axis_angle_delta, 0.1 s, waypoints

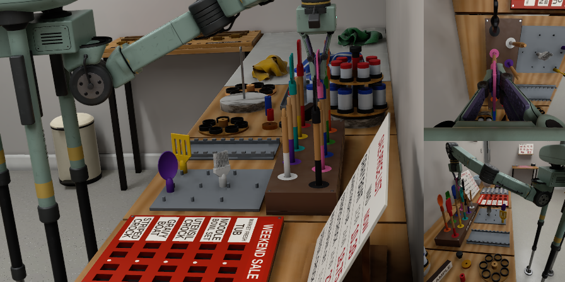R 807 -195 288, -1 0 -100, -99 11 0, 4. Base. Camera 757 -1766 655, -12 94 -31, 99 10 -8

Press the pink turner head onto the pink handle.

position: -0.1 -0.2 -1.1; rotation: 0.53 -0.53 -0.66 0.2; gripper: 0.0
base: 0.0 0.0 0.0
